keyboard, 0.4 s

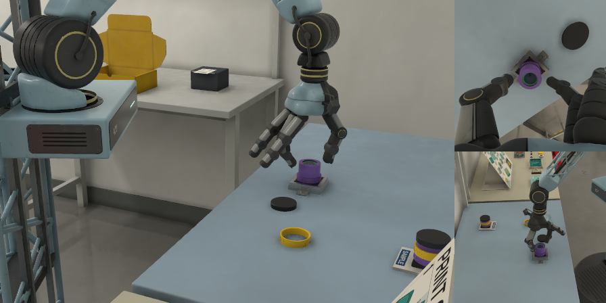R 192 432 1219, 0 100 -1, -96 0 -29, 67, tips 0 -46 176, 30 120 161, 0 44 178, -30 124 157. Camera 507, 0 33 94, 100 -1 0

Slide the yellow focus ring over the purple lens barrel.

> a16 r24 s66 e1 z2 index 0 2 -1
